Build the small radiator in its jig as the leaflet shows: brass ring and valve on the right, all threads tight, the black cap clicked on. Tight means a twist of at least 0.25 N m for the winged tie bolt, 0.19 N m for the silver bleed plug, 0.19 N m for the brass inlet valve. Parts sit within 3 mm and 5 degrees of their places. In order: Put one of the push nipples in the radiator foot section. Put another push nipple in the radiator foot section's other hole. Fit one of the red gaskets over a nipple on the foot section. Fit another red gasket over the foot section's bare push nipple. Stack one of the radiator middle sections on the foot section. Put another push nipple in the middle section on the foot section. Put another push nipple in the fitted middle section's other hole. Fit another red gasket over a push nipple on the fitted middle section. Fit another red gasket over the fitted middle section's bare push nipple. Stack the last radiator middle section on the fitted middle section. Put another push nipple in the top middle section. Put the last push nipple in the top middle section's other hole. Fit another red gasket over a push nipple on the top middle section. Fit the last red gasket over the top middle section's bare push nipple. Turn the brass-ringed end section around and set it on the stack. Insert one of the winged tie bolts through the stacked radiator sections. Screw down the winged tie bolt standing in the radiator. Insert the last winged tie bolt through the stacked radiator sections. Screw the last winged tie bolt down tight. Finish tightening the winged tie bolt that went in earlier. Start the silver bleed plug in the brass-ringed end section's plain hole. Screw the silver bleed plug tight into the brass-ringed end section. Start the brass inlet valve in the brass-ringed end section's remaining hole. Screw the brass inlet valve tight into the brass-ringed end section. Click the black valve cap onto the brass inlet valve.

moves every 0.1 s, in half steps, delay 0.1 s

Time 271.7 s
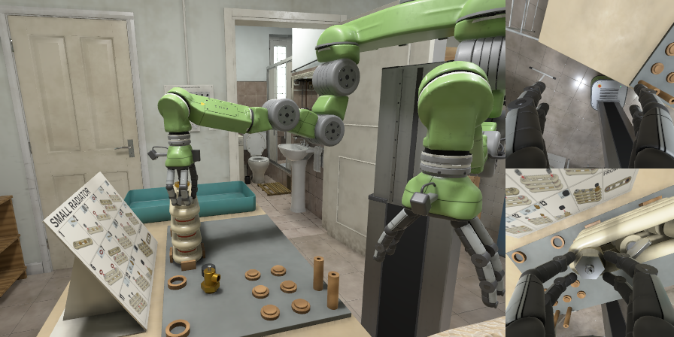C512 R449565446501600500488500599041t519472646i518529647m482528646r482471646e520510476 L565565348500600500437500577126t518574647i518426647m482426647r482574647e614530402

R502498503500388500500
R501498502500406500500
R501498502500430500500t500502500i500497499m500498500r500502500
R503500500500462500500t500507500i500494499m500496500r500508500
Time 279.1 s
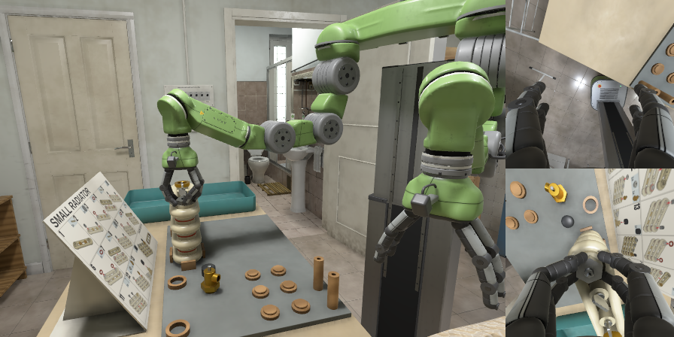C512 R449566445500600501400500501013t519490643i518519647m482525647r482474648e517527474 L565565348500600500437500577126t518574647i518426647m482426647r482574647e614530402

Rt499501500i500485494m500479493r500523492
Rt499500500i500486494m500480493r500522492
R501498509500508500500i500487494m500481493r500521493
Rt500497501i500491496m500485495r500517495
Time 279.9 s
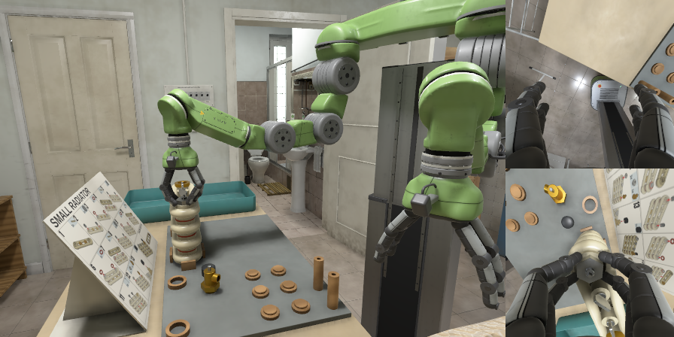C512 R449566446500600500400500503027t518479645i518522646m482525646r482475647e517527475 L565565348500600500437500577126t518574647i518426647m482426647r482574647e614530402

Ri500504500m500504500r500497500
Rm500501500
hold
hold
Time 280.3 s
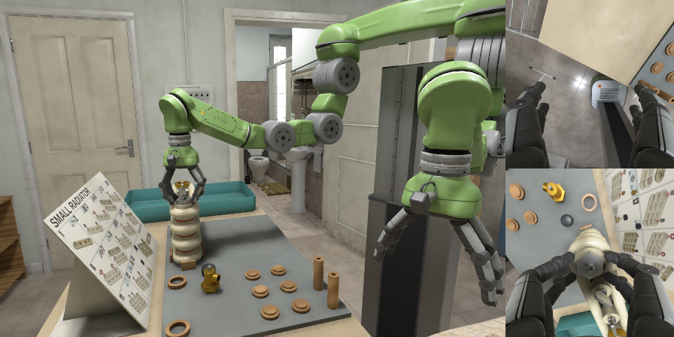C512 R449566446500600500400500505044t519470646i518530646m482530646r482470647e517527475 L565565349500600500437500577126t518574647i518426647m482426647r482574647e614530402

hold
R504468502500498500500t500498500i500502500m500502500r500498500
R506442498500492500500
R519440474498474501500
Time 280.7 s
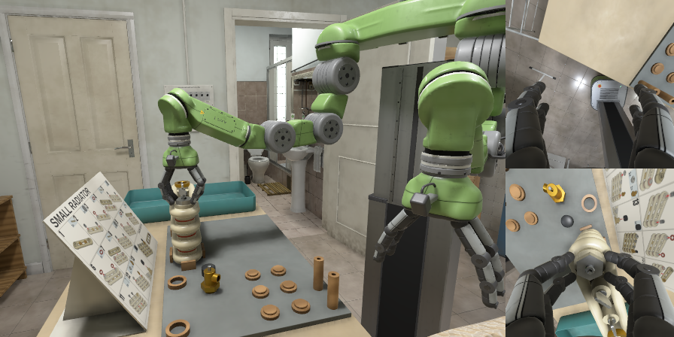C512 R449562446500600500400500504045t518469646i518530646m482531646r482469647e517523474 L565565348500600500437500577126t518574647i518426647m482426647r482574647e614530402

R535462446500456500500
R549500421500434500500
R557540405500420500500
R559572407500414500500
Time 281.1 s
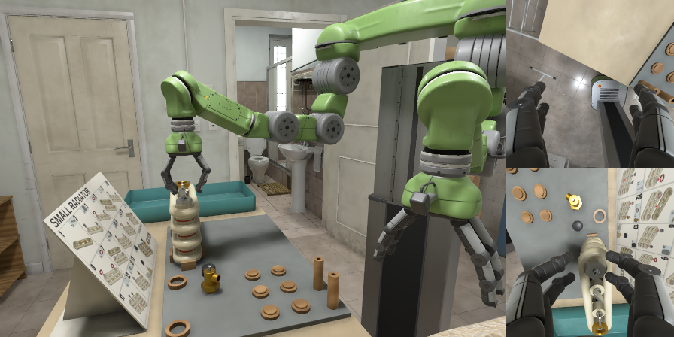C512 R455557436500600500403500475047t519468646i518531646m482532646r482468646e520520470 L565565349500600500437500577126t518574647i518426647m482426647r482574647e614530402

R554586414500416500500
R548600426499424498500
R541606437497432500500
R531600453497450500500
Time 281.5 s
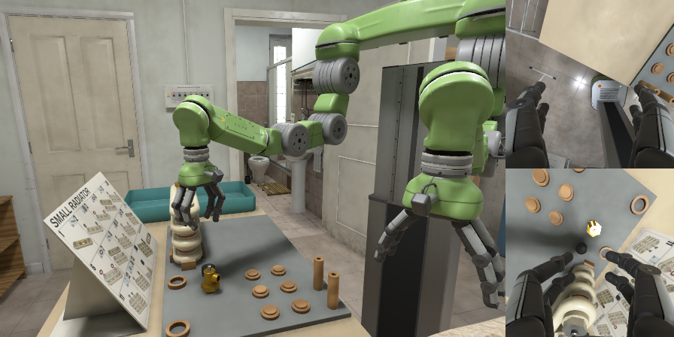C512 R466574418500600501434501425047t519468646i518531646m482532646r482468646e526529463 L565565348500600500437500577126t518574647i518426647m482426647r482574647e614530402

R521582470498468501500
R511546487498484501500
R503516498
hold
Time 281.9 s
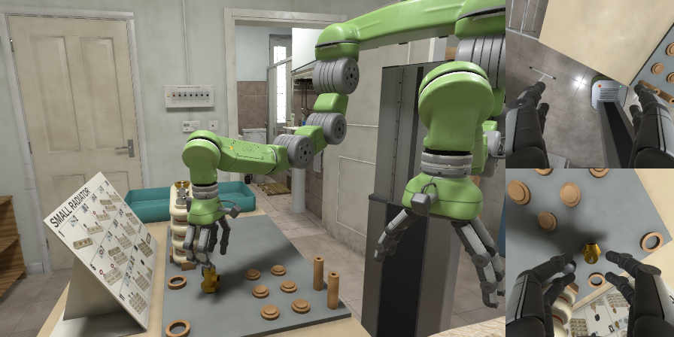C512 R471591410501600501457501410047t519468646i518532646m482532646r482468646e528537461 L565565348500600500437500577126t518574647i518426647m482426647r482574647e614530402

hold
Re504460502
Re504458502
hold
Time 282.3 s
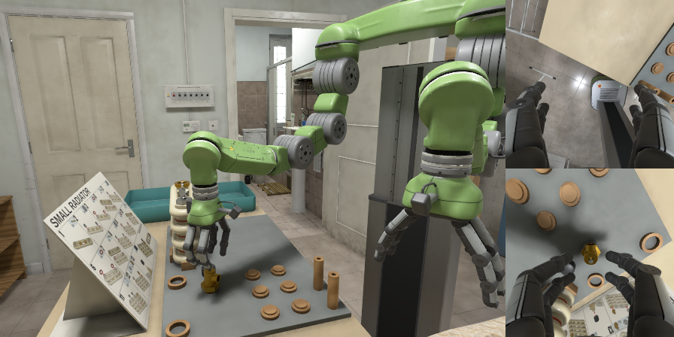C512 R471591411500600500457501410047t519468646i518532646m482532646r482468646e528537461 L565565348500600500437500577126t518574647i518426647m482426647r482574647e614530402

hold
R500498503
hold
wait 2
R502524499498498501500
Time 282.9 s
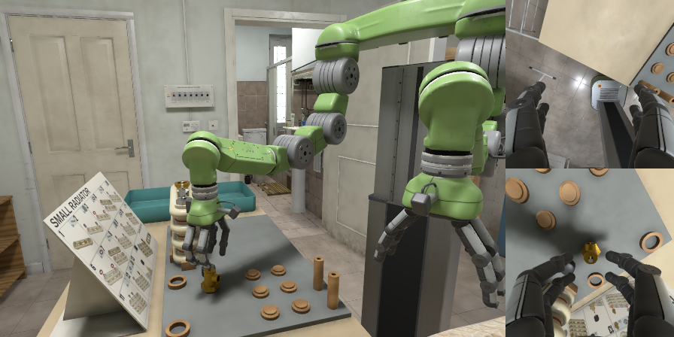C512 R470591411500600500457501410047t519468646i518532646m482532646r482468646e528537461 L565565348500600500437500577126t518574647i518426647m482426647r482574647e614530402

R500548497
R502564499500498500500
R500562500
R502554503
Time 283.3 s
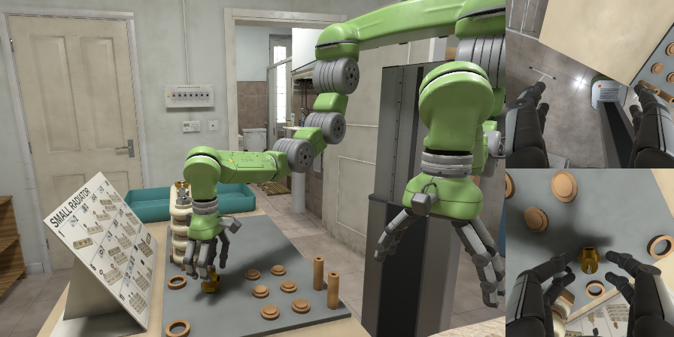C512 R470603410500600501458501409047t519468646i518532646m482532646r482468646e528540461 L565565348500600500437500577126t518574647i518426647m482426647r482574647e614530402

R502538503t500502500i500498500m500498500r500503500
R501520502t500508500i500492500m500492500r500508500
Rt500511500i500489500m500489500r500512500
R501500502t500510500i500490500m500489500r500510500
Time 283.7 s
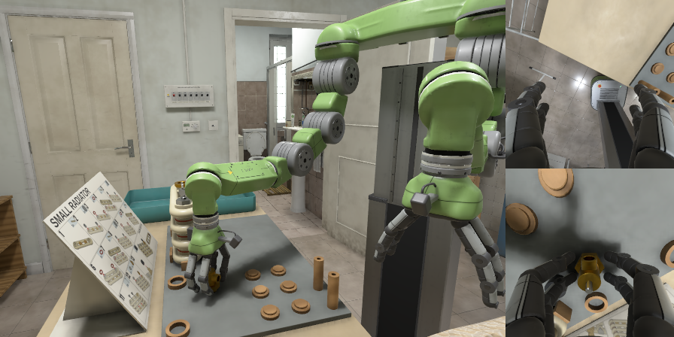C512 R470609410500600500458500409034t519476646i518525646m482526646r482475647e528542461 L565565348500600500437500577126t518574647i518426647m482426647r482574647e614530402

Rt500505499i500492498m500492498r500509498
Rt500512495i500481493m500481493r500519492
Rt500517493i500475489m500476490r500525489
R504494502t500512496i500481493m500483494r500518493
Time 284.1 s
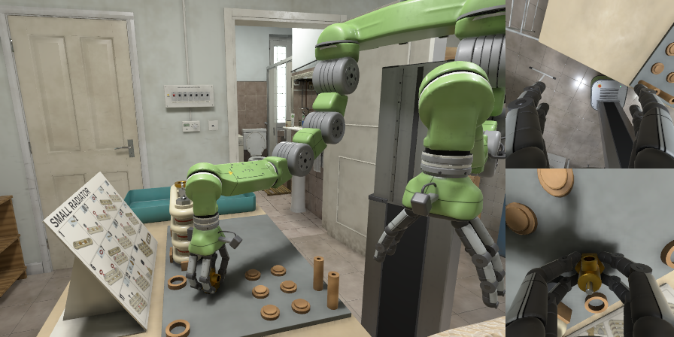C512 R470609410500600500458500409021t519481645i518519645m482518645r482482645e528542461 L565565348500600500437500577126t518574647i518426647m482426647r482574647e614530402

R517480510500494500500t500512496m500483494r500519493
R533462523500486500500m500484494r500518493
R551446547498472501500i500481492m500483493r500519492
R558436571500458500500t499514494i500479491m500481492r500521491
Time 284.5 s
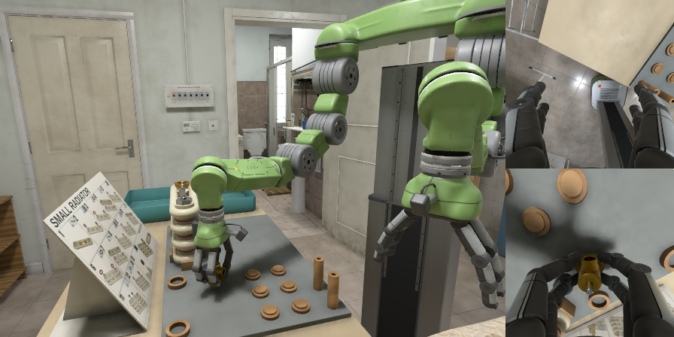C512 R474604413500600500464500407021t519482645i518519645m482518645r482482645e531543464 L565565348500600500437500577126t518574647i518426647m482426647r482574647e614530402

R549430593502448499500t499515494i500477490m500479491r500523490
R529426602502440499500i500476490m500478491
R510428606502434499500t500515494
R497430606503430498500i500477490m500479491
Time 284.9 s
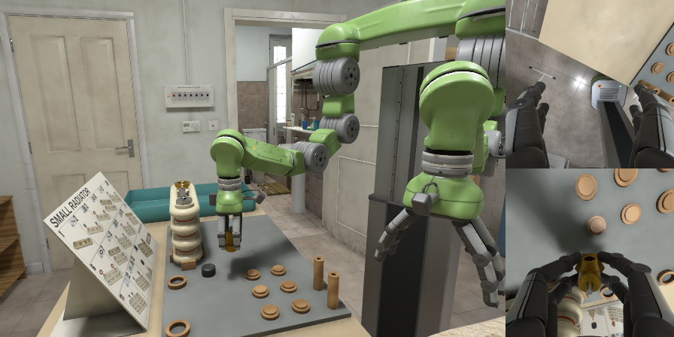C512 R483588435499600499508499400021t519482645i518518645m482518645r482482645e545543479 L565565349500600500437500577126t518574647i518426647m482426647r482574647e614530402

R485432606503428498500
R478434610503426498500t500514494i500478491m500480492r500522491
R470436610502424499500
R464438607502424499500e484458522
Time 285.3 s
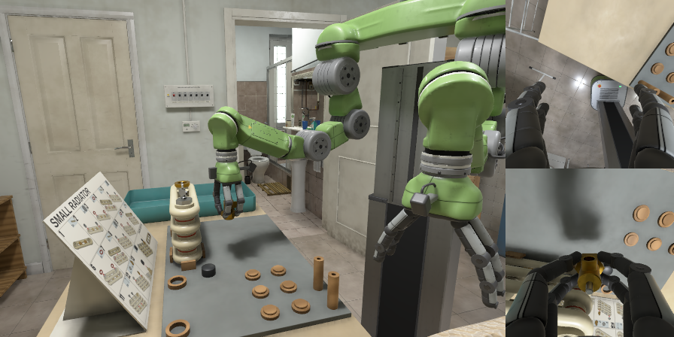C512 R478575457500600499557499418021t519482645i518518645m482518645r482482645e547533487 L565565348500600500437500577126t518574647i518426647m482426647r482574647e614530402

R455440606503424500500e468472518
R447444604503424500500e457474516
R438450603503426500500
R432454600503430500500
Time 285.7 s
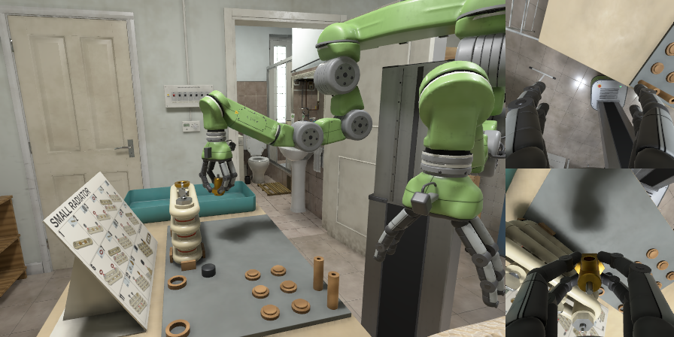C512 R469565475500600499588499453021t519482645i518518645m482518645r482482645e542529490 L565565348500600500437500577126t518574647i518426647m482426647r482574647e614530402

R424460596501432502500
R416468592501436502500
R406480582501442502500
R401490571501448502500
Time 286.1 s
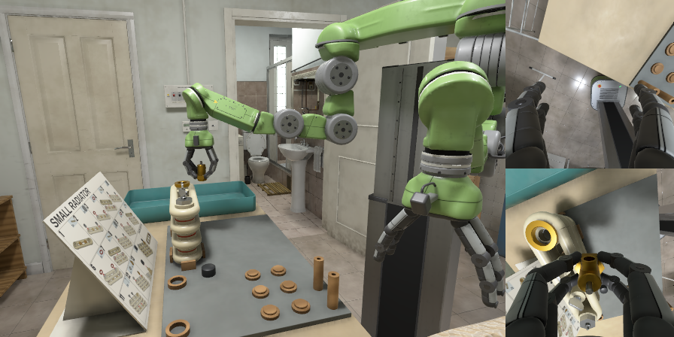C512 R452559494501600500600499498021t519482645i518518645m482518645r482482645e528518495 L565565348500600500437500577126t518574647i518426647m482426647r482574647e614530402

R410502552500460503500
R427508532501472504500
R460504516501486504500
R489496505
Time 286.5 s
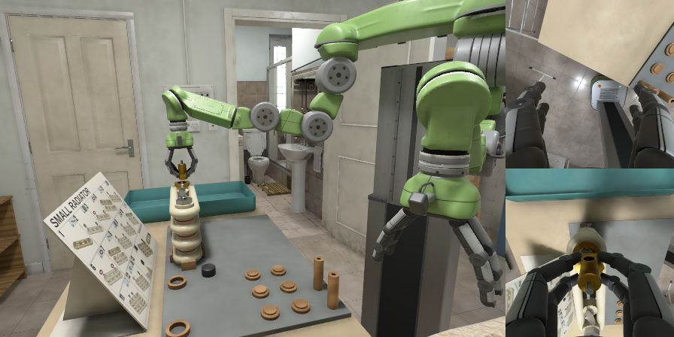C512 R435561504502600500597498524021t519482645i518518645m482518645r482482645e511512499 L565565349500600500437500577126t518574647i518426647m482426647r482574647e614530402

R503494500r501521492
R504494499501500504500
hold
hold
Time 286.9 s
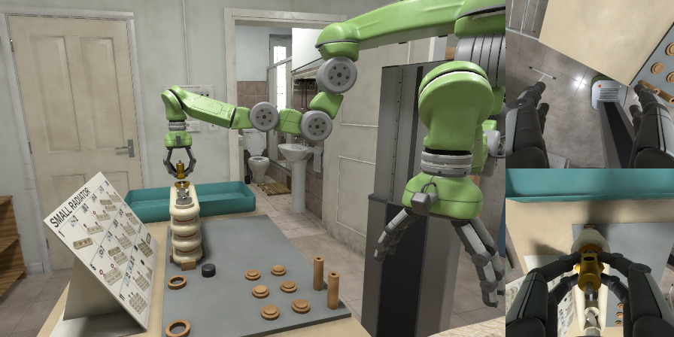C512 R434560504500600500597500525021t519482645i518518645m482518645r482482646e510512499 L565565349500600500437500577126t518574647i518426647m482426647r482574647e614530402

hold
Rt499513495i501479491m501481492r501521491
R505496497
hold
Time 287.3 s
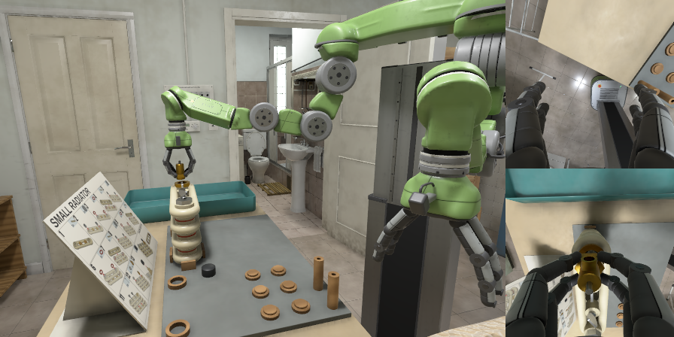C512 R434561504500600500597500524021t519481645i518518645m482518645r482482646e510513499 L565565349500600500437500577126t518574647i518426647m482426647r482574647e614530402

hold
hold
hold
hold
Rm501482493r501520492
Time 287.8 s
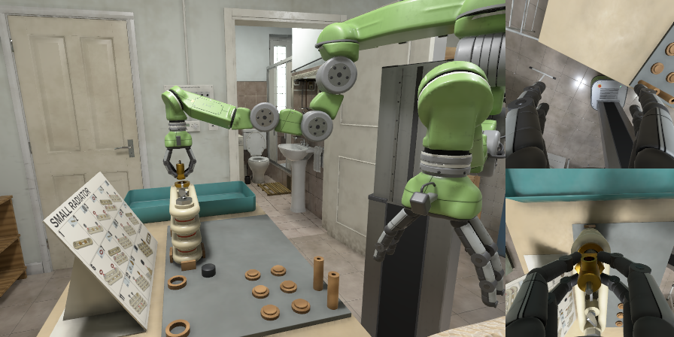C512 R434561504500600500597500524021t519481645i518518645m482518645r482482646e510513499 L565565349500600500437500577126t518574647i518426647m482426647r482574647e614530402

Rm501482493r501520492
Ri501480492m501482493r501520492
Ri501480492m501482493r501520492
Ri501480492m501482493r501520492
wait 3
R504494499
hold
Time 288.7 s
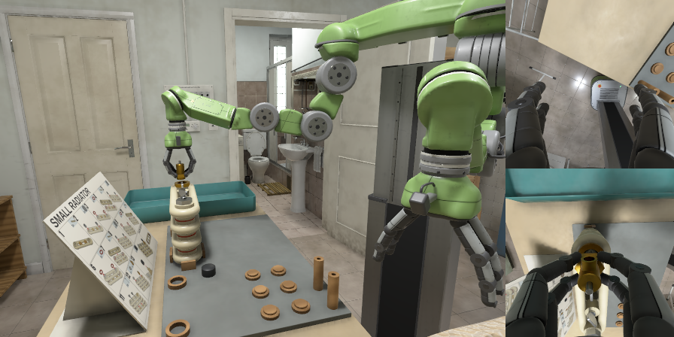C512 R434561504500600500597500524021t519481645i518518645m482518645r482482646e510513499 L565565349500600500437500577126t518574647i518426647m482426647r482574647e614530402

hold
hold
R506506501
R506516501
R504520499
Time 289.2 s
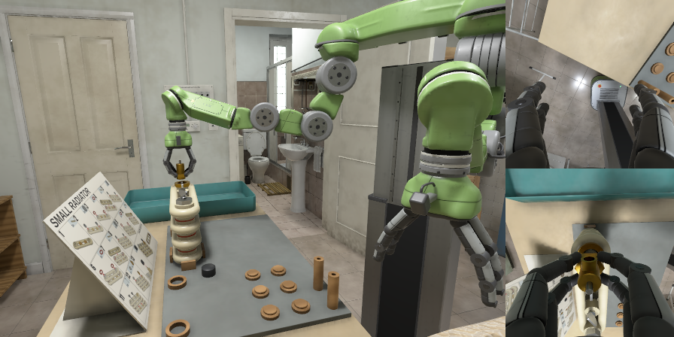C512 R434561504500600500597500524021t519481645i518518645m482518645r482482646e510513499 L565565349500600500437500577126t518574647i518426647m482426647r482574647e614530402

R502512499
hold
R504500499
hold
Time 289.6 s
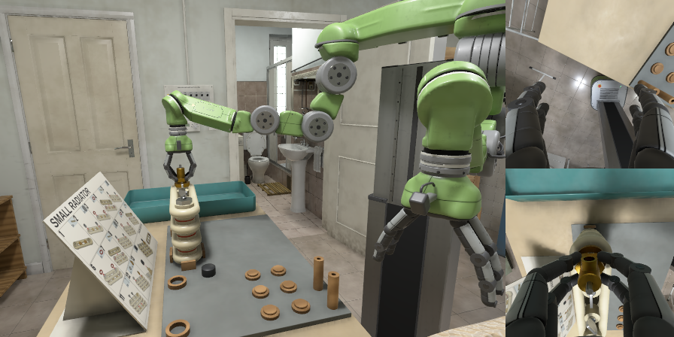C512 R434564504500600500597500524021t519481645i518518645m482518645r482482646e511515499 L565565349500600500437500577126t518574647i518426647m482426647r482574647e614530402

hold
hold
R502498496500522500500i501480491m501482493r501519492
R502498496500550500500
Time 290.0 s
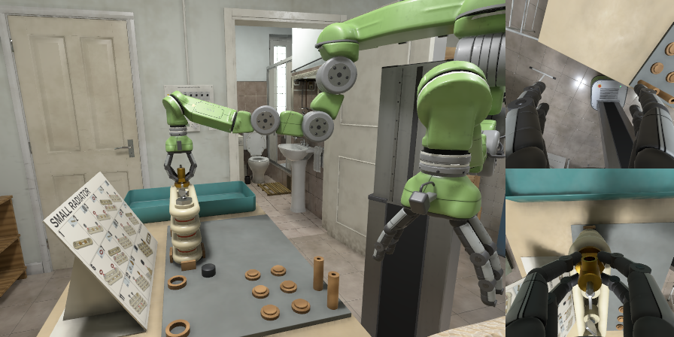C512 R434565504500600500597500523021t519482645i518519646m482518645r482482645e511516499 L565565349500600500437500577126t518574647i518426647m482426647r482574647e614530402

R502498496500582500500
R502498496500602500500
R502498496500614500500
R504498495500616500500
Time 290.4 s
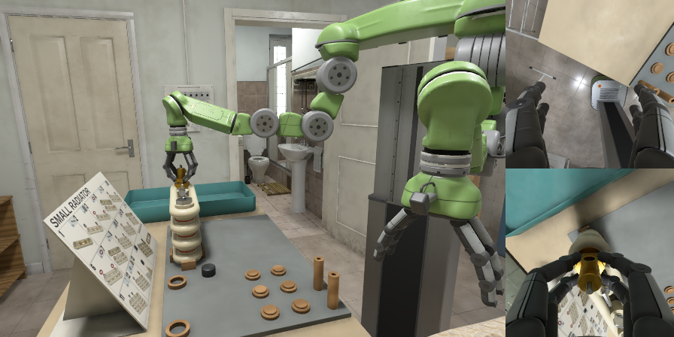C512 R434565504500600500596500474021t519482645i518519645m482518645r482482645e510518499 L565565349500600500437500577126t518574647i518426647m482426647r482574647e614530402

R504498495500616500500
R504498495500616500500
R504498495498616501500
R504498495497616500500e492514503
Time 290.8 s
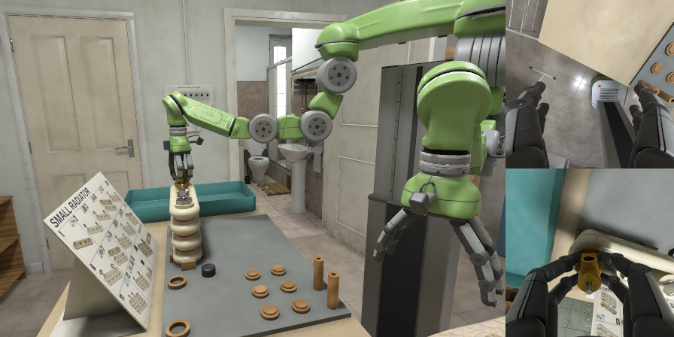C512 R434565504500600501537501407021t519481645i518518645m482518645r482482646e509524499 L565565349500600500437500577126t518574647i518426647m482426647r482574647e614530402

R502498496497616500500e494506502
R502498496500616500500t499514494i501480491m501482492r501521491e496502501
R504498495500616500500e499502498
R504498495500616500500e499500498
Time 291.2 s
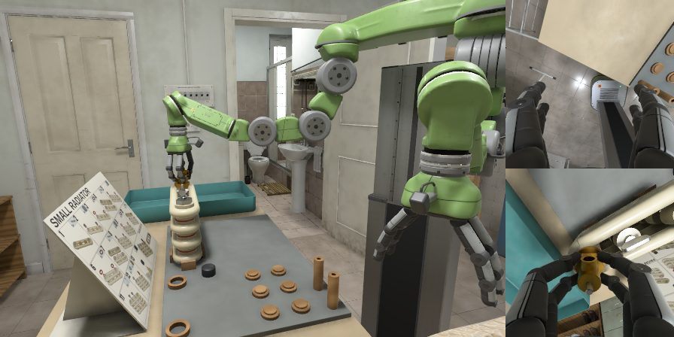C512 R434565504500600500457500410021t518481645i518518645m482518645r482481646e508525499 L565565349500600500437500577126t518574647i518426647m482426647r482574647e614530402

R504498495498616501500t500515494i501479491m501481492r501522491e500500500
R504498495498616501500e500500500
R504498495498618501500i501479491m501480492r501522491e498502501
R504498495500616500500e499502498
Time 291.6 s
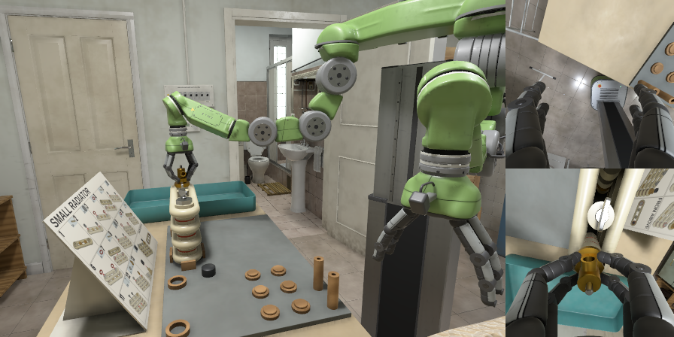C512 R434565504500600500404500471021t519481645i518518645m482518645r482482646e508525499 L565565349500600500437500577126t518574647i518426647m482426647r482574647e614530402

R504498495500616500500e499502498
R504498495498616501500
R504498495498616501500
R504498495500612500500
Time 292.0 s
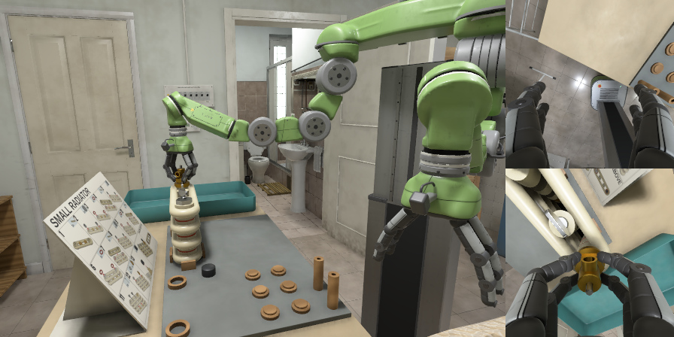C512 R434565504500600500414500551021t519481645i518518645m482518645r482482645e508527500 L565565349500600500437500577126t518574647i518426647m482426647r482574647e614530402

R504498495500594500500
R504498495501570502500
R504498495500540503500i501479491m501480491r501521491
Rt499514495i501479492m501480492r501520492
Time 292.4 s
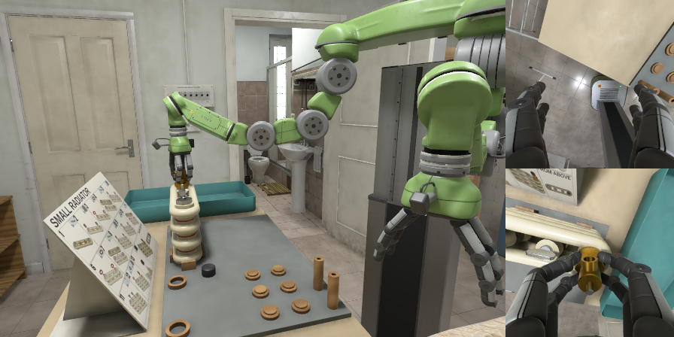C512 R435565504500600501454500589021t519482645i518518645m482518645r482482645e507529499 L565565349500600500437500577126t518574647i518426647m482426647r482574647e614530402

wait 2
Rt500507497i501489496m501490496r501510496
R502498496t501500500i500499500m500499500r500500501
R502496496t500499500i500501500m500501500r500499500
R502496496499496498500t500498500i500501500m500501500r500498500
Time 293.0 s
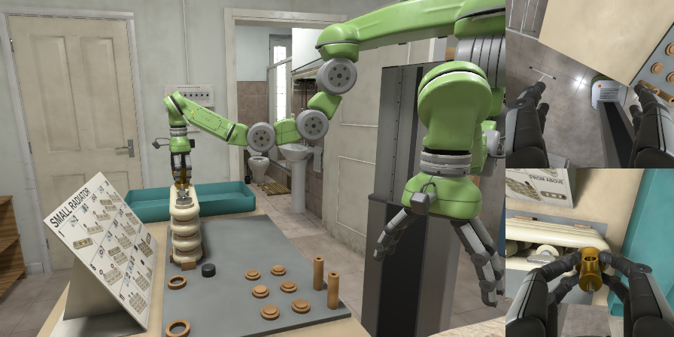C512 R435565504499600500460499592024t519481646i518521646m482520646r482481646e507530499 L565565349500600500437500577126t518574647i518426647m482426647r482574647e614530402

R502496496499476498500t500498500i500501500m500501500r500498500
R503496498500452500500t500497500i500501500m500501500r500497500
R503496498500420500500t500494501i500505500m500506500r500492500
R504496499500396500500t500494501i500506500m500507500
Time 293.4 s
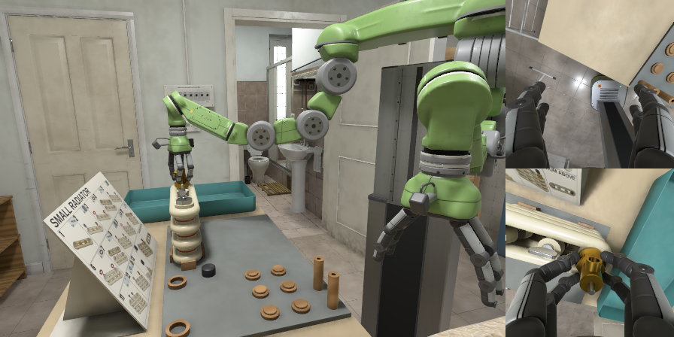C512 R434565504500600500440500580030t519478646i518524646m482523646r482478646e507528499 L565565349500600500437500577126t518574647i518426647m482426647r482574647e614530402

R504496499500386500500t500495501i500506500m500507500r500495500
R503498500498384501500i500502500m500505500
R502498499498384501500m500501500
R503498500500384500500m500499500
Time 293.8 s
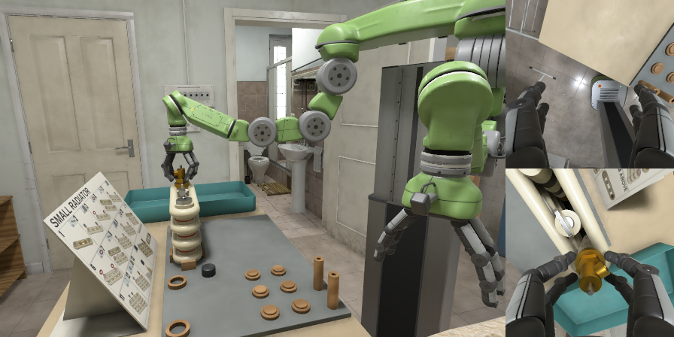C512 R434564504500600500401500510041t519472647i518529646m482530646r482472646e508525499 L565565348500600500437500577126t518574647i518426647m482426647r482574647e614530402

R503498500500384500500t500499500
R503498500500384500500
R503498500500384500500
R504496499500384500500
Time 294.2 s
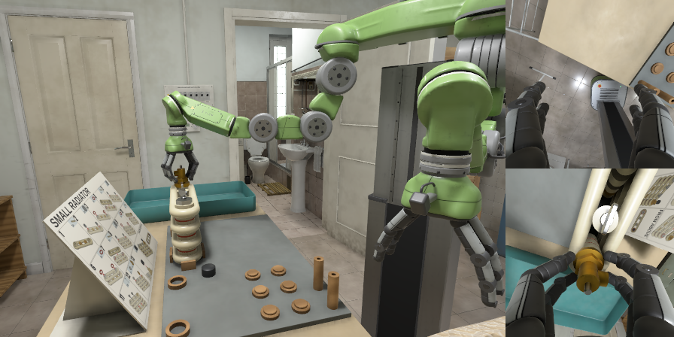C512 R434565504500600500433500426041t519472647i518529646m482529646r482472646e509521499 L565565349500600500437500577126t518574647i518426647m482426647r482574647e614530402

R504498499500384500500
R504498499500384500500
R503498500498384501500
R503496500498384501500
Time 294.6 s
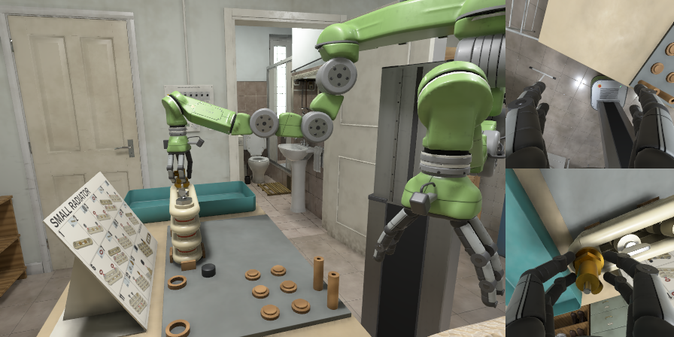C512 R434565504501600500500500400041t519471647i518529646m482529646r482472646e510518499 L565565349500600500437500577126t518574647i518426647m482426647r482574647e614530402

R503498500501386502500
R503496498501384502500
R503498498500384500500
R504498499500384500500e497492500
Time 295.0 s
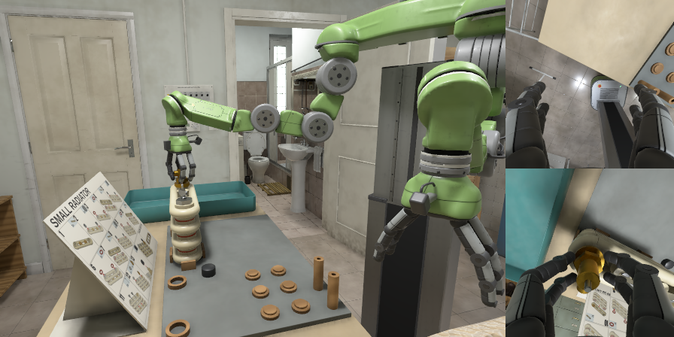C512 R434564504500600500574500433041t519471647i518529646m482529646r482472646e511514499 L565565349500600500437500577126t518574647i518426647m482426647r482574647e614530402

R503498500500384500500e497502500
R503498500500384500500
R503496500500384500500
R504496499500384500500
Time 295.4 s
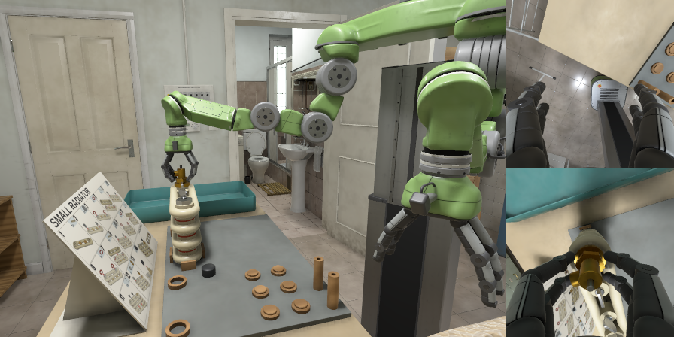C512 R434565504501600500600499510041t519471647i518529646m482529646r482472646e511512499 L565565349500600500437500577126t518574647i518426647m482426647r482574647e614530402

R504496499498384501500
R504498499498384501500
R504498502500386500500
R503498500500384500500
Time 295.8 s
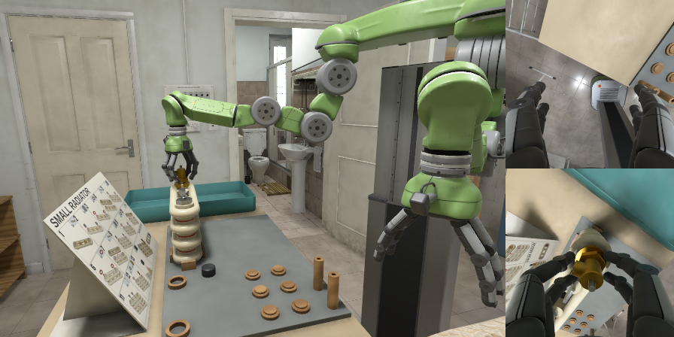C512 R434564504500600500560500580041t519471647i518529646m482529646r482472646e511508499 L565565349500600500437500577126t518574647i518426647m482426647r482574647e614530402

R503498500500384500500
R503498500498388501500
R503498500498406501500
R504498499500430500500t500503500i500498500m500498500r500502500
